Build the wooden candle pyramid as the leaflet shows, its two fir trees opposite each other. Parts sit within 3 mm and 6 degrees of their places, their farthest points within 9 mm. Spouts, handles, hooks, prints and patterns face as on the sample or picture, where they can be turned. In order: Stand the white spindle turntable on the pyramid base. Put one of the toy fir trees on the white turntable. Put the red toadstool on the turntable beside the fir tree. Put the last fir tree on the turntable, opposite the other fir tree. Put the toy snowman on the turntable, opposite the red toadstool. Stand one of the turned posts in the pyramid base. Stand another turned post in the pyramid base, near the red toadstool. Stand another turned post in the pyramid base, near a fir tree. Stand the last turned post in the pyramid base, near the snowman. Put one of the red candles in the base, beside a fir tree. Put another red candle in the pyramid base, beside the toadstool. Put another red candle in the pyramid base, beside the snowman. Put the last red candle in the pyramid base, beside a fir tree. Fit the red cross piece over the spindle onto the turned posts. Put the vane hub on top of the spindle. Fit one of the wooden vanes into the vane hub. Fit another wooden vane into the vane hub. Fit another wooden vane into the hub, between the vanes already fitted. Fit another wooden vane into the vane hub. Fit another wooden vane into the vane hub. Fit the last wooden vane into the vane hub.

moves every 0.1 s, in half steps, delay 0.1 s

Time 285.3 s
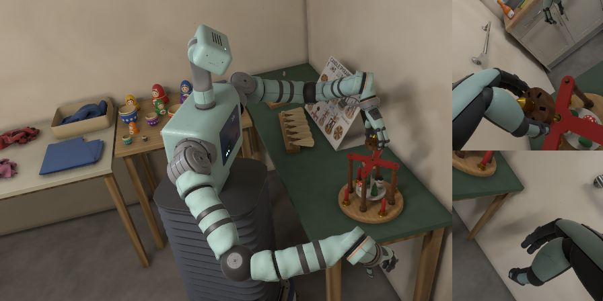C535 R568738426500600500590500543035t512515604i518563606m504563605e475701415 L593706529498600499464500593052t513493605i518429605m503429605e553694608

L498506501
L498504501
hold
hold
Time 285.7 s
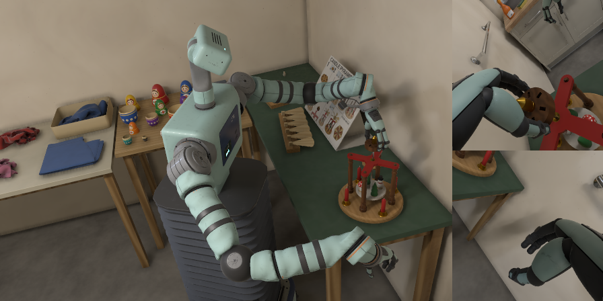C535 R568738426500600500590500543035t512515604i518563606m504563605e475701415 L593707529498600499464500593052t513493605i518429605m503429605e553694608

L497508503
L496516501t504465491i498523496m501512498
L496518501
L497520503e493518495
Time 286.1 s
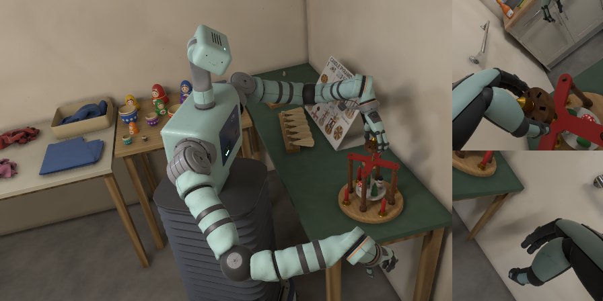C535 R568738426500600500590500543035t512515604i518563606m504563605e475701415 L592709529498600499464500593052t514493605i517429605m503429605e552695608

L500518503e493518495
L500516503
hold
hold
